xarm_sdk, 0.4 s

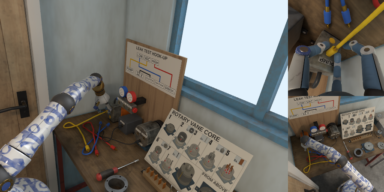R 730 258 885, 35 3 -93, 5 100 5, 29, tips 0 -25 147, 22 13 146, -12 12 144. Base. Camera -35 -638 1536, 72 56 -41, 65 -75 10
arm.set_servo_cartesian([729.5, 257.8, 884.9, 176.9, 20.6, 176.1])
arm.set_gripper_position(172)
arm.move_thumb(0.0, -25.3, 146.8)
arm.move_index(22.1, 12.7, 146.5)
arm.move_middle(-11.6, 11.5, 144.4)
base.move(0.0, 0.0, 0.0)

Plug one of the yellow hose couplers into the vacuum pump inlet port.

arm.set_servo_cartesian([725.3, 258.2, 891.0, 176.8, 20.4, 175.7])
arm.set_gripper_position(245)
arm.move_thumb(0.0, -24.8, 146.7)
arm.move_index(21.1, 12.7, 146.5)
arm.move_middle(-34.5, 15.5, 148.0)
base.move(0.2, 0.0, 0.0)
